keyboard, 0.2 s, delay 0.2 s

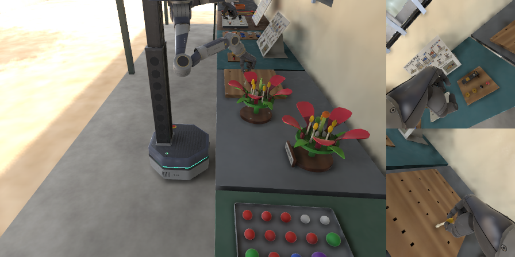R 306 569 1358, 4 100 3, 96 -4 29, 2, tips 16 33 124, 16 57 126, 7 44 67, -10 41 59, -22 40 54. L 266 407 1946, -1 100 0, -100 -1 9, 11, tips 17 -28 107, 17 -65 108, 6 -43 74, -10 -40 66, -21 -39 59. Base. Camera 1519, -1 58 81, 100 2 0

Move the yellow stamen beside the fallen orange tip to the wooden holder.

R> f4 q1 x2
